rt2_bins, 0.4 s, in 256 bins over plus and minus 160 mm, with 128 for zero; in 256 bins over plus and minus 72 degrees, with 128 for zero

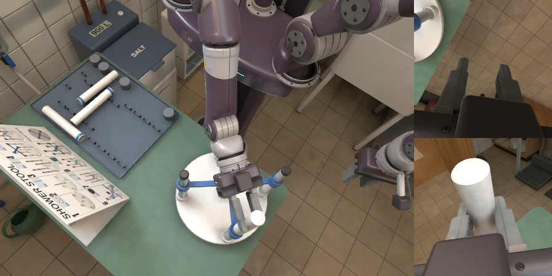R 450 320 347, 50 79 -35, 84 -54 0, 29. L 192 477 335, 0 0 -100, -38 93 0, 36. Base. Camera 617 243 968, -39 -18 -90, -60 79 10

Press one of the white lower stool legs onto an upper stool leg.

0 128 129 126 128 128 128 255 128 128 128 128 128 128 156 128 128 128
